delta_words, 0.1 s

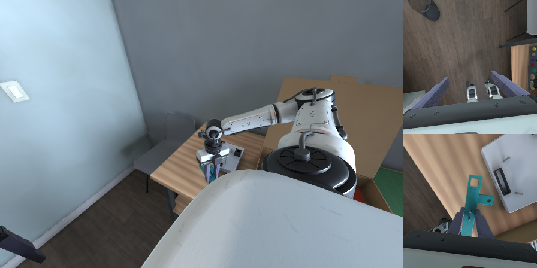R 46 521 400, 0 100 -5, 91 2 42, 32. L -402 399 32, 0 100 0, 50 0 87, 128. Base. Head -60 34. Camera 591, 0 57 82, 100 0 0

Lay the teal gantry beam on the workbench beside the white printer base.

R left 2 down 25 near 6 tipaway 1 ccw 7 tipright 1 close 11 L right 0 B500500500 E501500
